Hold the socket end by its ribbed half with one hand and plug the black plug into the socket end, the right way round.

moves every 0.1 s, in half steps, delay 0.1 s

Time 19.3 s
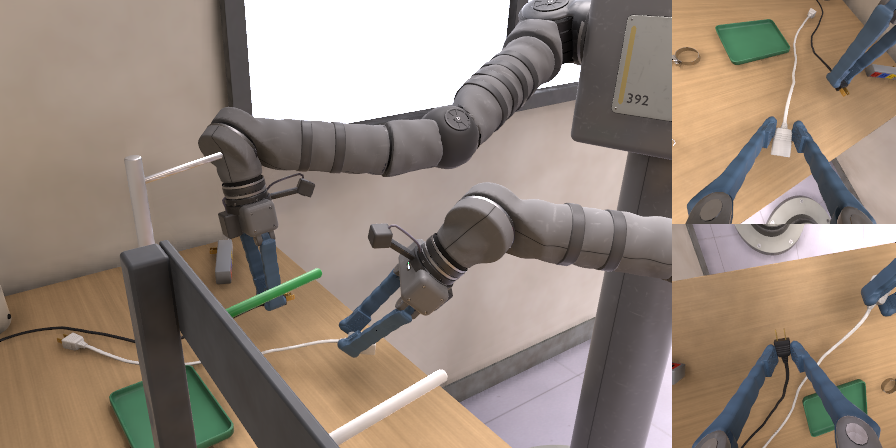C525 R470633456518598488554480418020e539575484 L498632429433574512502486599024e625590420

R517472487476458497500 L494480487523480508500
R516474489474458497500 L494482487523480508500
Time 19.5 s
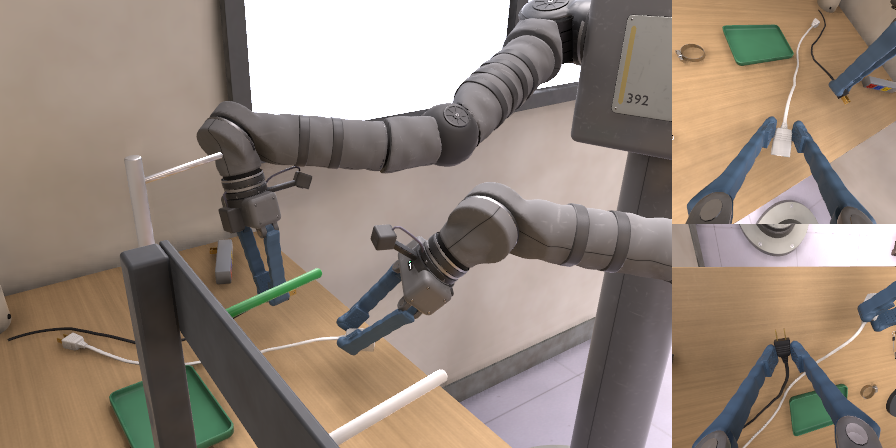C525 R471630455521596484563474427020e538574484 L498630428431571513496479598024e626591419

R516476489472458498500 L492484488523482506500
R516476489472458498500 L492484488523482506500
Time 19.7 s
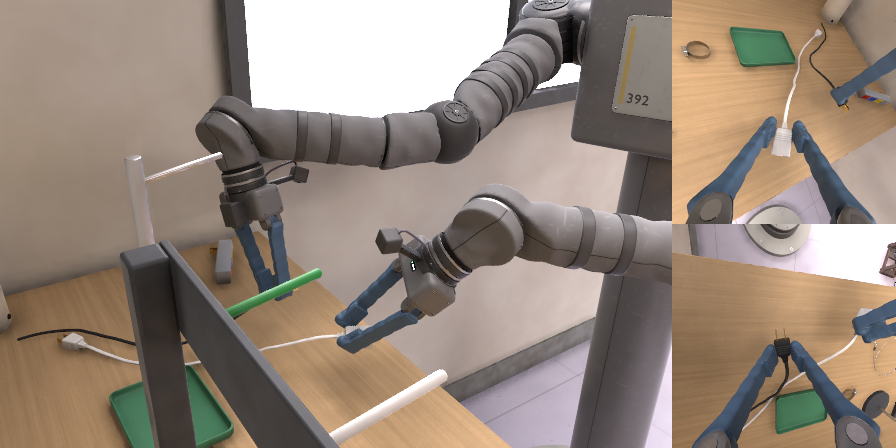C525 R472628454524595479572468438020e539573483 L497628427429569513491473596024e627591419

R516476489473458500500 L492486488523482506500
R516476489473460501500e499472490 L492486488523482508500
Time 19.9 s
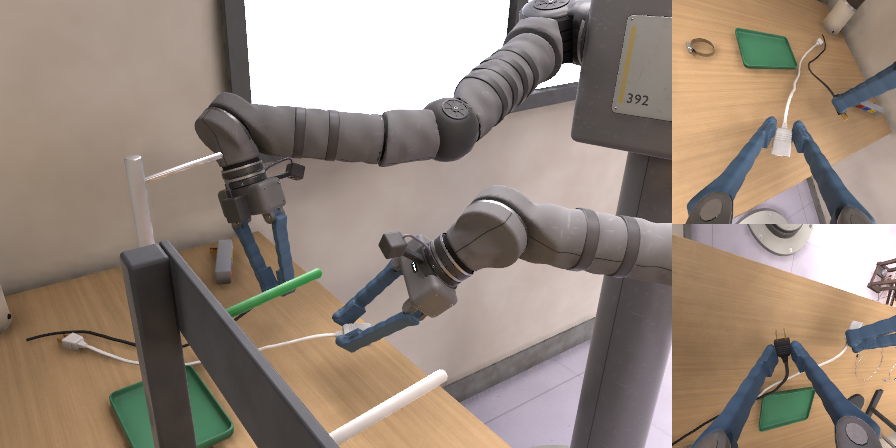C525 R474626453527593474578463450020e538571483 L496627426427567514487466593024e627592419

R516478489471460502500e500468487 L492488488523482508500
R516478489471460502500e498458486 L494488487523482508500
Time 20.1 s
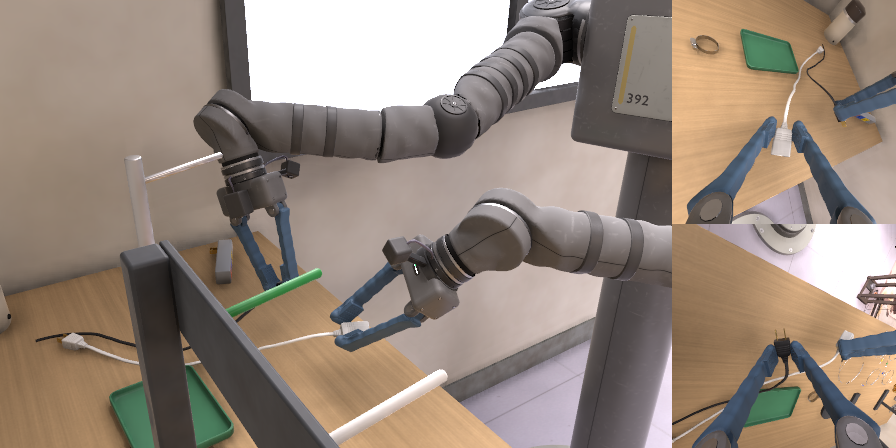C525 R475625452529591471583461459020e538570483 L496626425426565515484461591024e627592419

R516480491472460504500e497458488 L494490487524482505500
R516478489470460505500e497458490 L493492490524484505500
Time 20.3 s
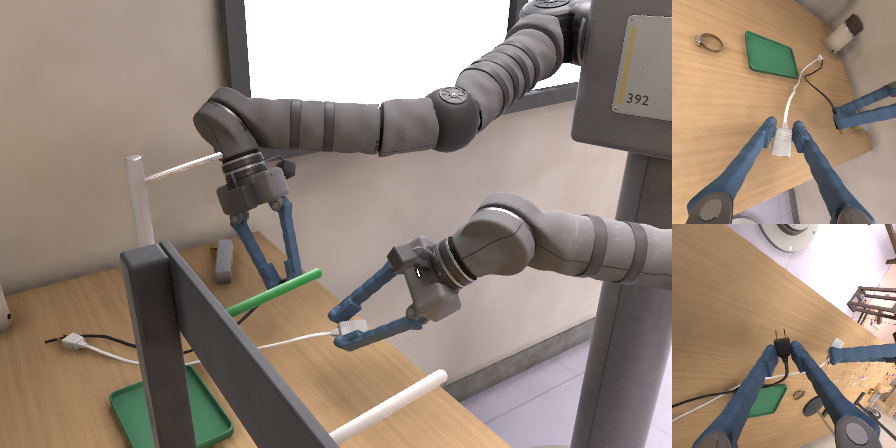C525 R476623451532589467587458473020e538567482 L495625424423563515480454587024e628593419

R516480489469462507500e497456490 L492492488524484505500
R516480489469462507500e496458493 L492492488525484507500
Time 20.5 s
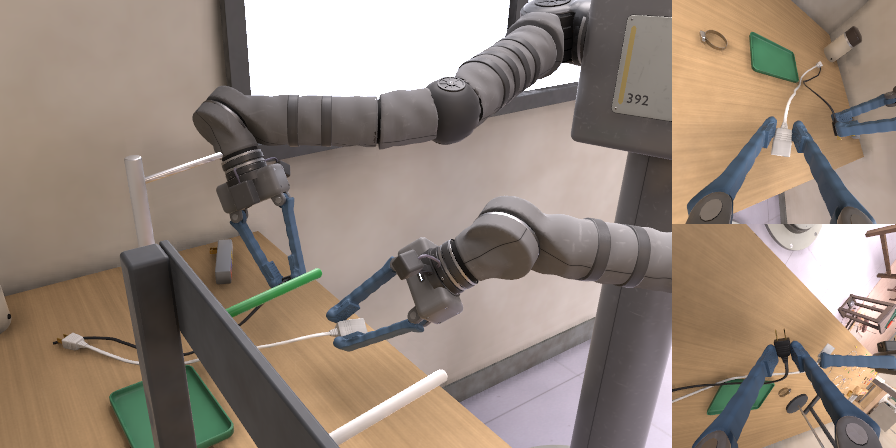C525 R477621451535586463590458487020e538563481 L495625423422560516476448582024e629594420

R518482489469464507500 L492492488525484507500
R518482489467464508500 L492492488527484507500
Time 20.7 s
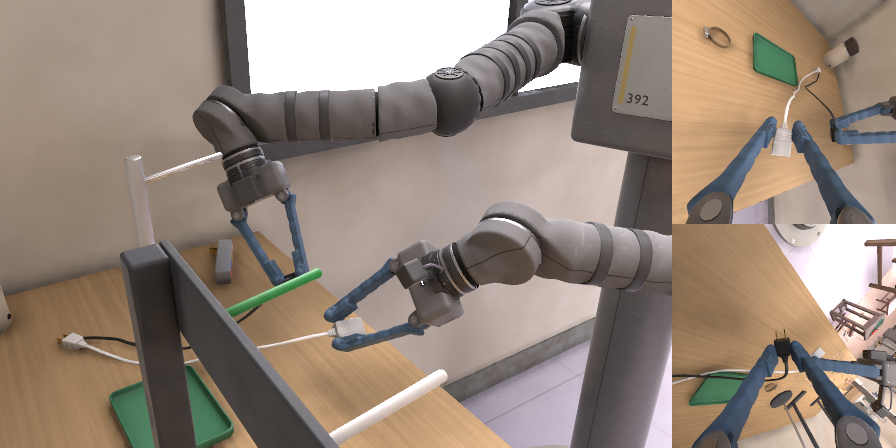C525 R479619450538582458592460505020e537558480 L494624422419557516473440575024e629595420

R516482489467466509500 L493494490526486505500
R516482489465466510500 L493494490526486505500
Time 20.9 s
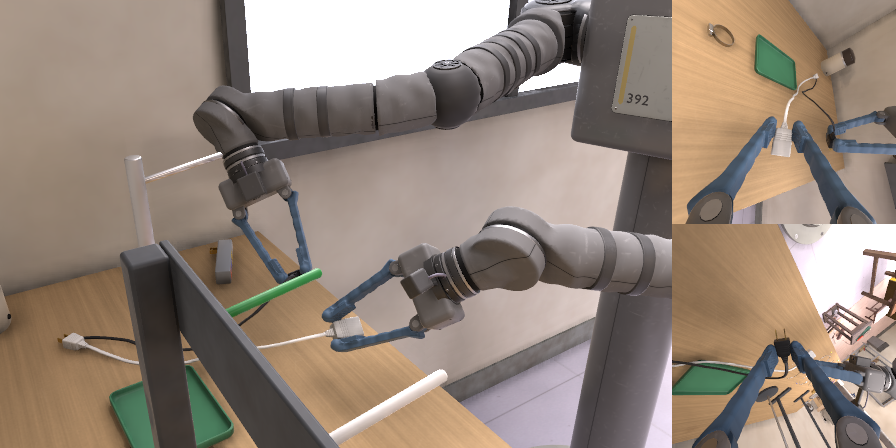C525 R480618449540580455591462515020e537557480 L493623421418555517471435571024e629596421

R516482489466466512500e490460503 L493496490526486505500
R518484489464466513500e488458503 L492494488526486505500
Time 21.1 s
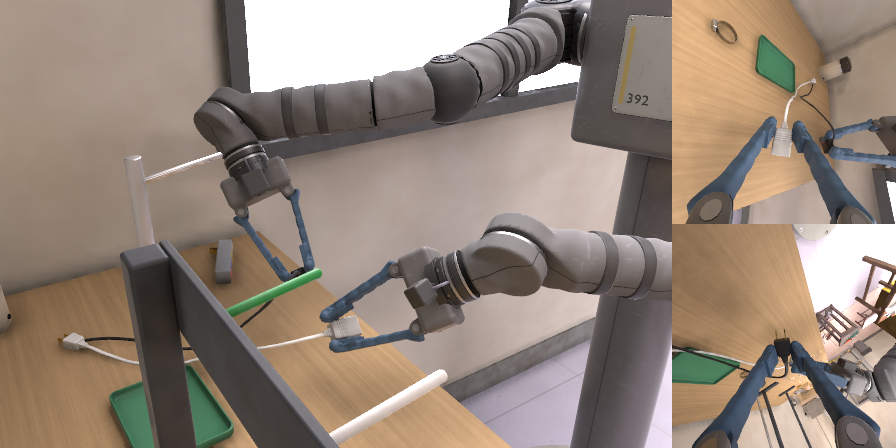C525 R482616448543576451590469531020e536554480 L493623420416552518469428563024e629597421

R517482487464468513500 L493494490526486505500
R517484487464470513500 L493496490526488505500
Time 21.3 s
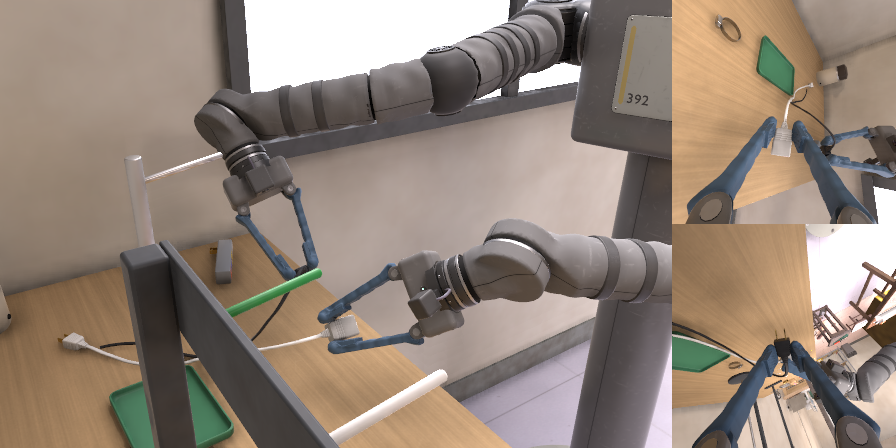C525 R483615447545572447587476543020e535550480 L492622419415549519468423555024e629597422

R517484487465470514500 L493496490527488507500
R517486487463472515500 L491496490527488507500
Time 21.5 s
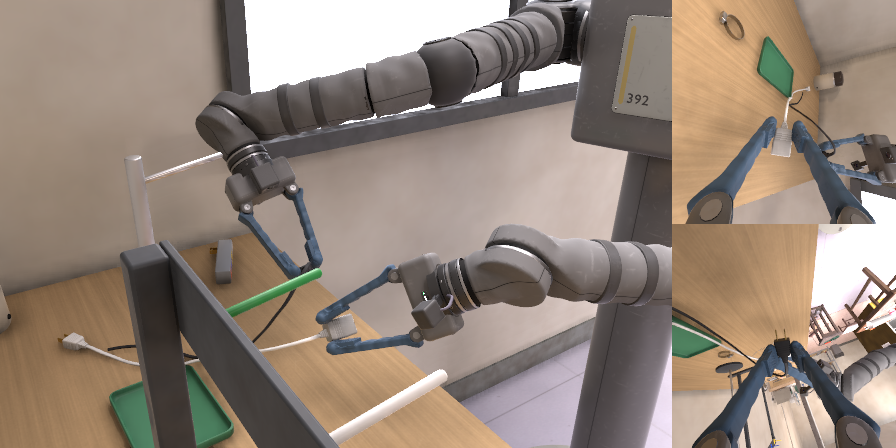C525 R484614446547569445585482550020e535549481 L491622418414547519467420550024e629598422

R517486487463472515500 L491494490526488505500
R516486485461474517500 L491494492526488505500
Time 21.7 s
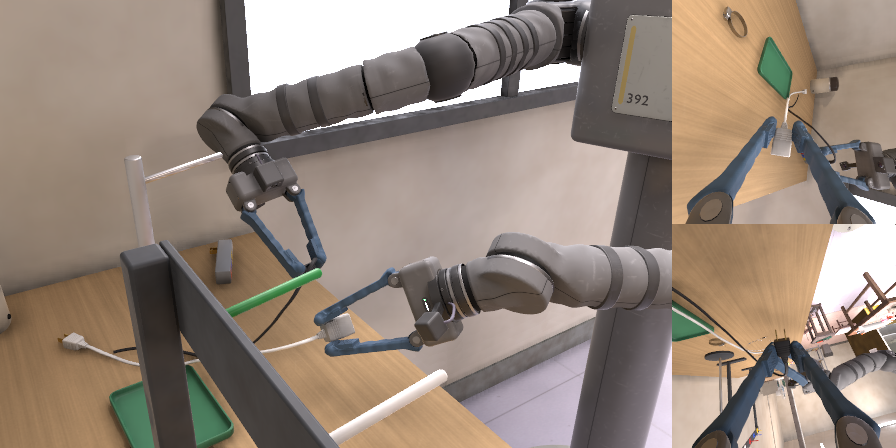C525 R486612445549565441581492559020e534547481 L491622417412544520467415542024e629598423

R516486485461474517500 L490494495528488504500
R516486485461476517500 L492494494528490504500
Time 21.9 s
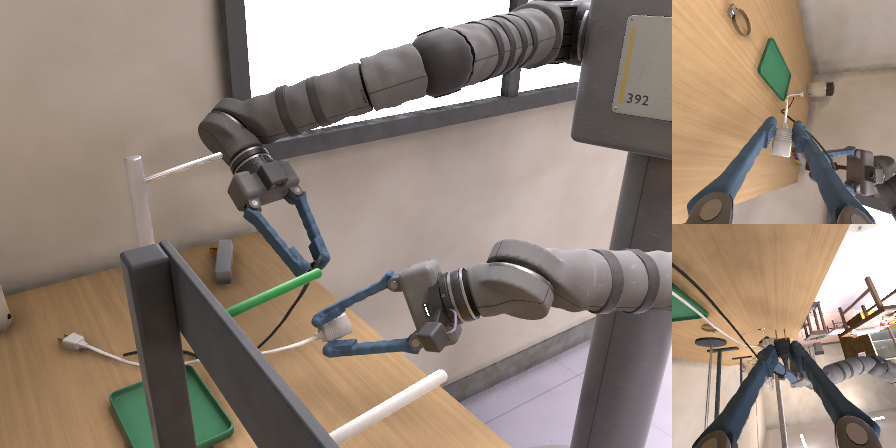C525 R487611443551560438576503565020e534546482 L490621417411541520467412534024e629598424

R516486485461476517500 L492494494528490504500
R516488483460478520500 L492492494528490504500
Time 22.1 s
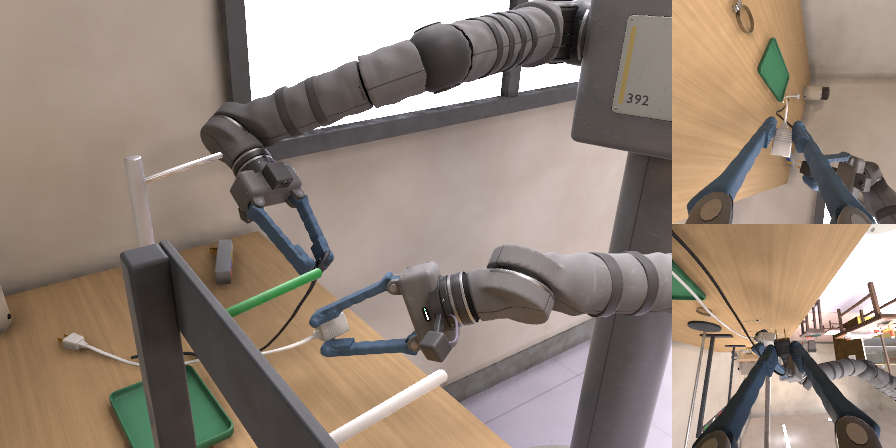C525 R489610442553555435569517570020e532544483 L489620416410538521467409523024e628599425

R518488482460478520500 L490494495528490504500
R517488480460480520500 L491492496528492504500
